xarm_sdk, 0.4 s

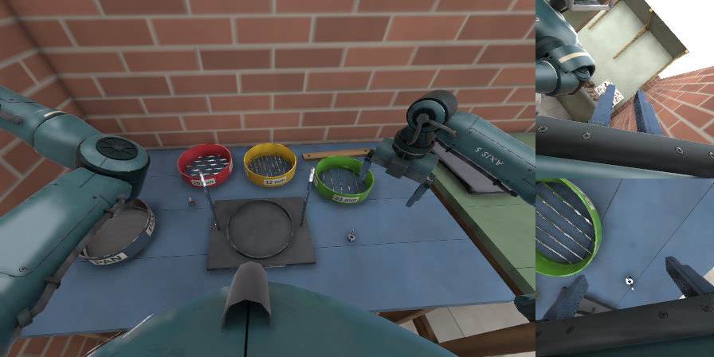R 436 -323 135, -1 0 -100, -71 -70 1, 110. L 257 384 495, -91 -36 21, -17 78 60, 28. Base. Head -4 46. Camera 110 -6 531, 69 -5 -72, -7 -100 0
right.set_servo_cartesian([435.5, -323.0, 135.4, 179.5, 0.4, -45.4])
right.set_gripper_position(850)
left.set_servo_cartesian([257.3, 384.1, 495.4, 70.7, -50.4, -53.1])
left.set_gripper_position(218)
base.move(0.0, 0.0, 0.0)
head.move(-4.0, 45.9)

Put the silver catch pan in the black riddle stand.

right.set_servo_cartesian([435.2, -323.1, 135.9, 179.5, 0.4, -45.4])
left.set_servo_cartesian([292.5, 333.7, 471.1, 70.8, -26.1, -34.6])
head.move(-3.9, 45.9)
